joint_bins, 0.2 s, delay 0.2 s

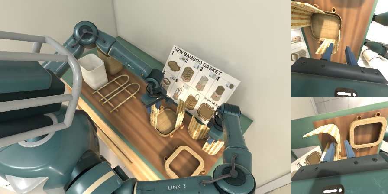R joints 106 43 -123 78 -73 72 114, 539 -307 150, -1 0 -100, -100 -8 1, 31. L joints 117 2 -125 87 -57 62 149, 448 -23 183, 0 0 -100, -99 17 0, 38. Torso joints 419. Base. Camera 73 -358 901, 43 45 -78, 72 -70 0

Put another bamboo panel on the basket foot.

128 128 128 127 128 128 128 0 130 162 128 149 114 133 63 182 128 128 128 128
